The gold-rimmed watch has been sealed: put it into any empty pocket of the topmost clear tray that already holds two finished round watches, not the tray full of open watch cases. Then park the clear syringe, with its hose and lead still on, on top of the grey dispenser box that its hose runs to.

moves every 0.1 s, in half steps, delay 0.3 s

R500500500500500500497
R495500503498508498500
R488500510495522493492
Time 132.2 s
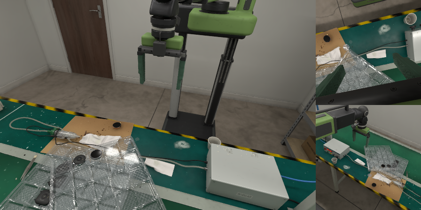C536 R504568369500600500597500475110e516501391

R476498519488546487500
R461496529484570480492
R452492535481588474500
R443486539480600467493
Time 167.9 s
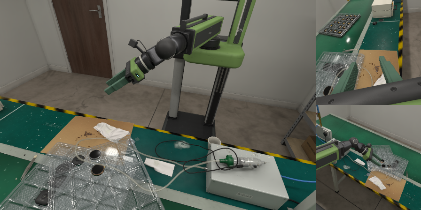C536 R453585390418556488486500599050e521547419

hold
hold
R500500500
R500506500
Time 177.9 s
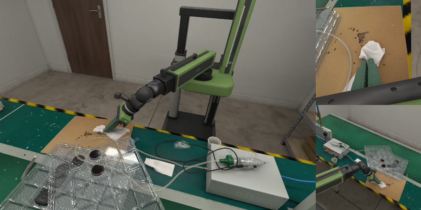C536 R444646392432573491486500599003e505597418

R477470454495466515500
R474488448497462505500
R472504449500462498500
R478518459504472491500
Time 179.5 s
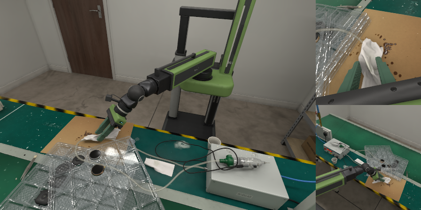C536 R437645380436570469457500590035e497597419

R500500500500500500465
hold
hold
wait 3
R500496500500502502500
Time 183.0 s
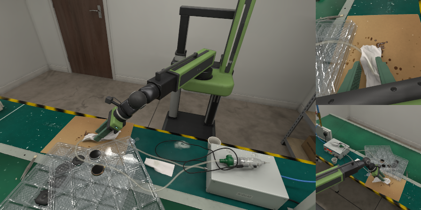C536 R436642380430570491487500599035e499596406

R500428500e504438501
R500430500e500438500
R500432500e500438500
R500430500e500438500
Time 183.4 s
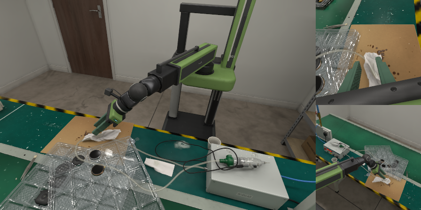C536 R436632380428569490487500599035e499587406

R500430500e502438500
R500432500e500438500
R500438500e496438499
R500452500e492444498
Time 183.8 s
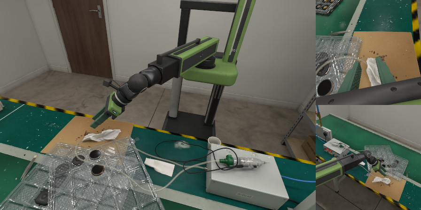C536 R436622380428569490487500599035e499577406

R498470500
hold
hold
hold
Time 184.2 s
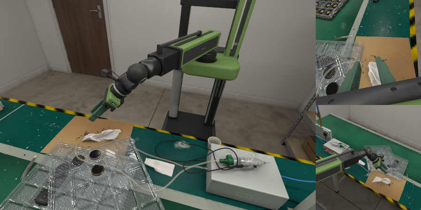C536 R436613380429570491487500599035e499567406

hold
hold
hold
hold
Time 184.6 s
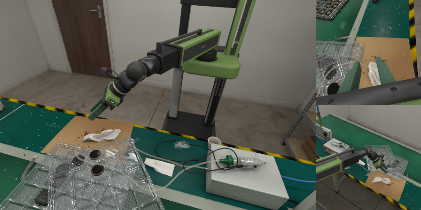C536 R436612380430570491487500599035e498565406

hold
hold
hold
hold
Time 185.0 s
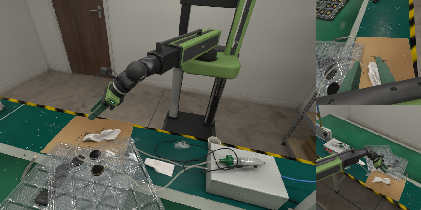C536 R436612380430570491487500599035e498565406

hold
hold
hold
hold
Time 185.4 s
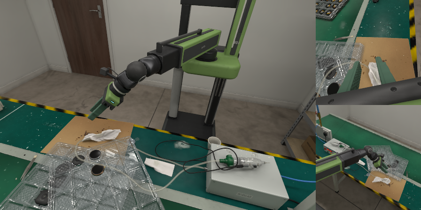C536 R436612380430570491487500599035e498565406

done
